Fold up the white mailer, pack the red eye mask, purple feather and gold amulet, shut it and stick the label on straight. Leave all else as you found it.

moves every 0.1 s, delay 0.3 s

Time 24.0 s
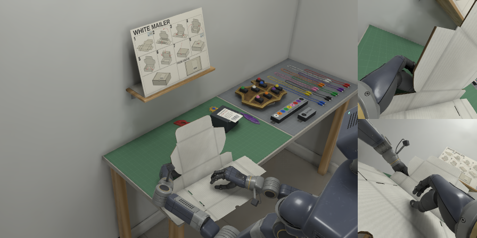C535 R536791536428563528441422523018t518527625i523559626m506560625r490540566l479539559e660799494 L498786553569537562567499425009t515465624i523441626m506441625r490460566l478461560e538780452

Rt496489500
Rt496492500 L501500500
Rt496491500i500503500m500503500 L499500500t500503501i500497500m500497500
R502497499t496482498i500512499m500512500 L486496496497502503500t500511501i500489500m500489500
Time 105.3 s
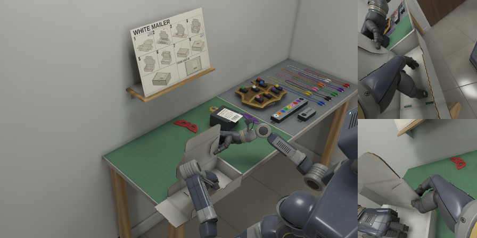C535 R534768563431546443436499577002t515529624i522545624m507546625r490542560l478540555e644782534 L527794525498600502436501423078t515500625i524407626m505407625r490460566l479461560e525774438

Rt502526490 Lt517496500
Rt502527490i495491496l500501499 Li500500501
Rt502528489m498486491r500501499 Lm500503502
Rt502529488i494490495m498485490 Lt516496501
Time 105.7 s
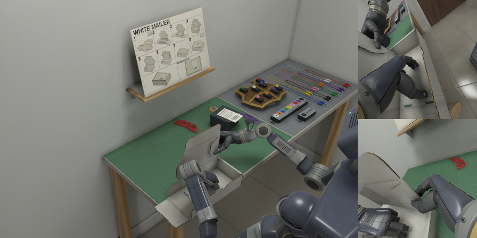C535 R534768564431546443436500577001t516529624i525544624m506545625r490541559l479540554e645782534 L527794525498600503437501423078t516499624i524407625m505406625r490460566l479461560e526774438

Rt502527490m498486491
R502501501t501513496i497496498m499494496 Lt511496501
R506501503t500499500i500501500m500501500r500499500 Lt508496501m501503502
R510501506t500498500i501502501m500502500
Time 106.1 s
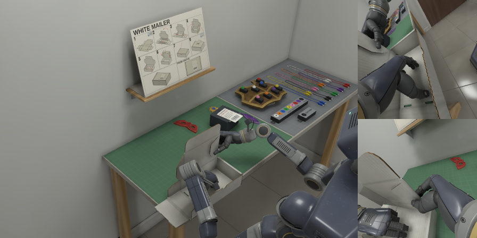C535 R534768564431546443436500577001t515529624i524544623m506545625r490542558l478541553e645782534 L527794525499600502437501422078t521500624i524407626m505406625r490460566l479461560e526774438

R513501509t500497500i501502500m500502499 Lm502503501
R515500510t500497499i500502500m500502499 Lt499495500
R516499510499498500500t500494500i500512500m500514499r500500502l500500502 Lt497494500m502503501
R519500510500494500500t500486500i499526499m500522499r500499504l500500503 Lt495493500
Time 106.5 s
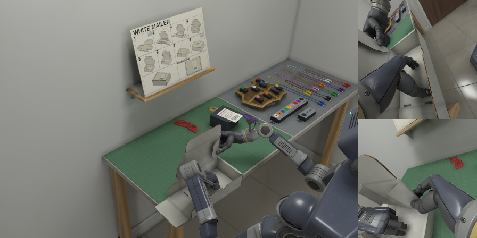C535 R537768565431546443436500577009t515525624i526548625m506549626r490541559l478541553e646782534 L527794525499600502438501422080t527501625i524407626m505406626r490460566l479461560e526774438

R524500511500491500500t500481501i497536498m500527500r500499504l500498505 Lt493493501
R526500505504489497500t500477500i500529500m500527500r500499505l501498503 L500511496t495493501m503504501
R525499496510488492500t500482500i499519501m500521501r500500502l501499503 L500498496t493492501i500500499
R524497490514488490500t500492500i499508501m500513500r500500502 L500481496t491492501
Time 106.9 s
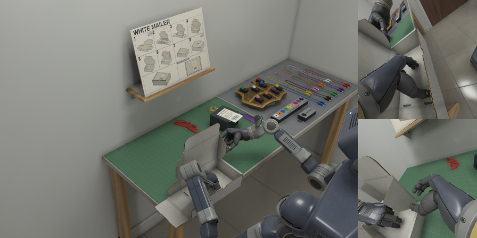C535 R546768569435545439432500573037t515515624i526567625m506568625r490541561l478541555e649782535 L527794525499600502439501421080t525502624i524407626m505406625r490460566l479461560e526775438

R525496487515488490500t500501500 L502463495t493499501e488484503
R527496486514488490500t500505500r500500501 L503452494t496504500m499498500e484478505
R527497487514488490500r500500501 L503452493t499505499e485477507
R518499492510491493500 L502467496m499497499
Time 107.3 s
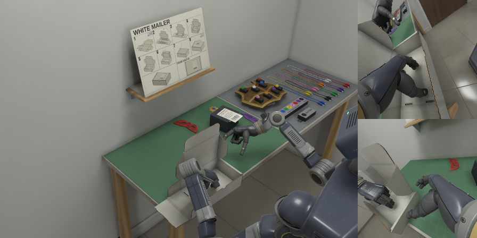C535 R557768567452562438420498560082t515496625i524593625m506593625r490540565l479539559e652780539 L527789524501600501438501421071t517494625i524407625m508410626r490460566l479461560e525774438

R507500497 L501487498
Li500500501
hold
hold
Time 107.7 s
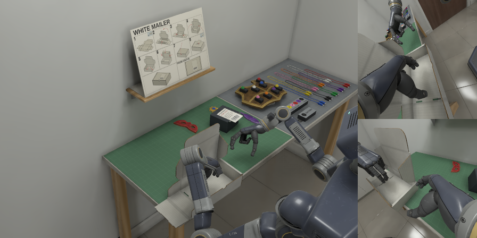C535 R567768563469577444412499548078t515500624i524593625m506594625r490540566l479539559e656777543 L528772522500600501438501421077t515499624i524407625m507407625r490460566l479461560e519765441

hold
R501499499
R501499498 L500501500
hold
R501500499
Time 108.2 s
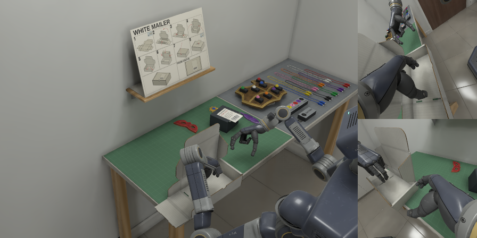C535 R567768563469576443412500548078t515500624i524593625m506594625r490540566l479539559e656776543 L528772522501600501438501421078t515499624i524406626m507406625r490460566l479461560e519765441

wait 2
R499500488511493497500 L497499491501494498500t500493500i500504499m500506500
R497500477521486495500e497491508 L493499483501488497500t500487500i500510499m500512500
R496499472525483495500e496490509 L490499480501486497500i500511500m500512500
R496500472525483495500e494490508 L491499481501486497500t500494500i500503500m499503500
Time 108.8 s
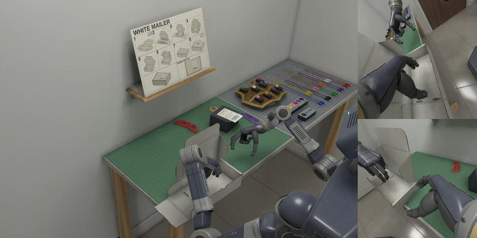C535 R567768563469576443412500548078t515500624i524593625m506594625r490540566l479539559e656776543 L528773522501600501438501421078t515499624i524407626m507406625r490460566l479461560e519765441

R494501471526482495500 L492498482501485497500t501481498i499509500m499508499r500499498l500500498
R492501470525482495500 L492498482501485497500t500496500i500503500m500503500r500499500l500501500
R487502473520484496500 L492499482501486497500t501485497i500511499m500510498r500500498l500500498
R480503476515486497500 L492500483501487497500t500509501i501498500m500498501r500500501l500500501
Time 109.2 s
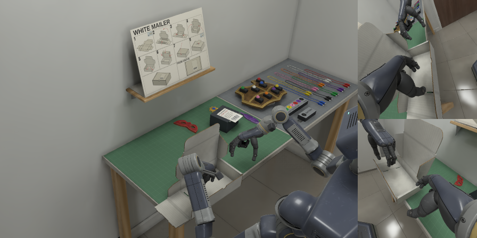C535 R566768553487594469403495524078t515500624i524593625m506594625r490540566l479539559e654773546 L524772514505600504455505411055t515487624i524417625m507418625r490460566l479461560e521770433

R469504480508488499500 L493501485501488497500m500496501
R462507484502490500500 L494501486502488497500
R466520490500493500500 L494503487502487497500
R474533496500496501500 L494505487503486497500
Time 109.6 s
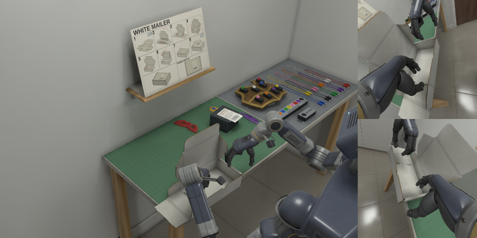C535 R560770543498600498400498498078t515500624i524593625m506594625r490540566l479539559e647767549 L520772507509599507476509403036t516476623i523425625m506425624r490460564l479461558e525775426

R482542501 L495506488503486497500
R489544504e504514490 L496507489503485497500
R495536503e506511493 L496508490504485497500
R499525501 L496508491504485497500
